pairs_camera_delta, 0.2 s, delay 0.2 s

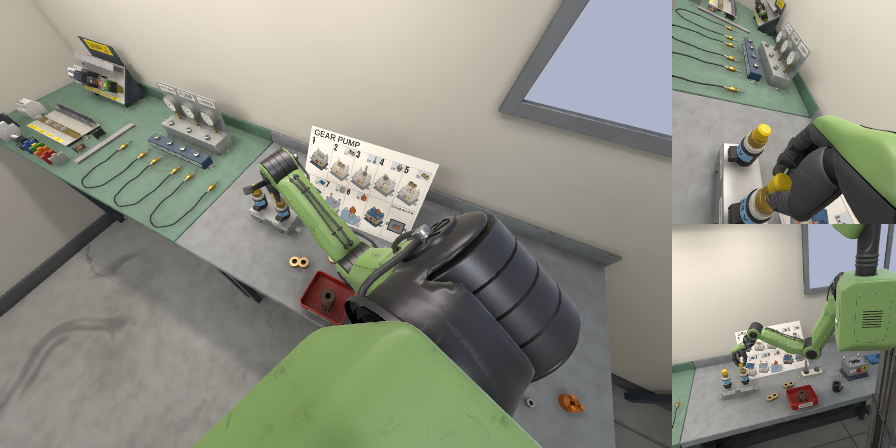R -187 -93 760, 0 54 84, -45 -75 48, 15, tips 15 32 124, 24 62 126, 6 62 125, -11 42 56. Head -43 58. Camera 1658, 0 -54 -84

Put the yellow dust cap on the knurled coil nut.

position x=+6 y=-1 z=+5 rotation rx=+0.1 ry=+0.6 rz=+0.9 grip=-15 thumb thumb_x=+3 thumb_y=+21 thumb_z=-7 index index_x=-2 index_y=-12 index_z=-4 middle middle_x=+0 middle_y=-9 middle_z=-4 ring ring_x=+0 ring_y=+0 ring_z=+0 | head pan=+0.1 tilt=+0.0
